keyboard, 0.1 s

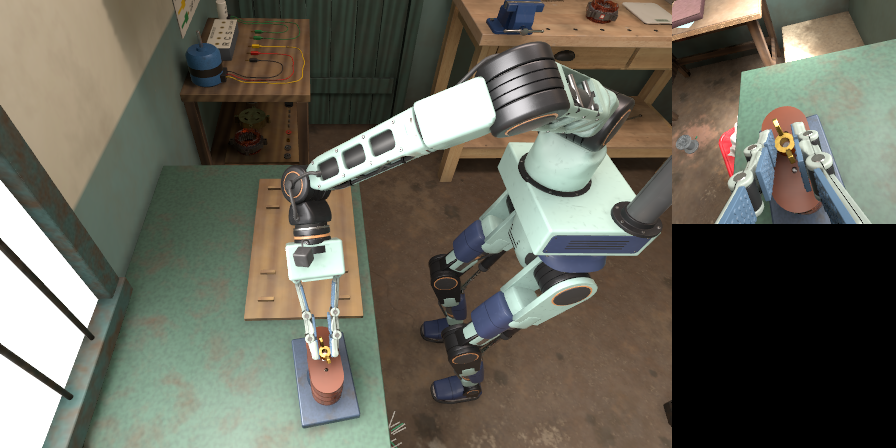R 2 673 298, 13 67 -73, -99 2 -16, 19. Base. Camera 814, 3 76 65, 100 -3 0

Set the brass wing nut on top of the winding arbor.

> f2 x18
